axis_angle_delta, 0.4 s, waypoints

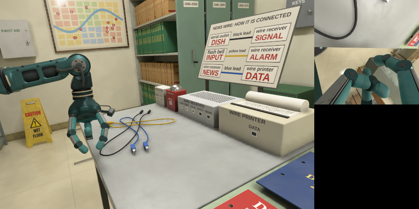R 299 -86 54, -3 -68 -74, 0 -74 68, 31, tips 0 29 106, 22 13 153, -14 8 153. Base. Camera 311 -610 298, 33 90 -27, 93 -37 -8

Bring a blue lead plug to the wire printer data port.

position: 0.3 0.0 -0.2; rotation: -0.11 0.99 -0.13 0.3; gripper: 3.0; thumb: 0.0 0.0 0.0; index: 0.0 0.0 0.0; middle: 0.0 -0.1 0.0
base: 8.8 0.4 5.6
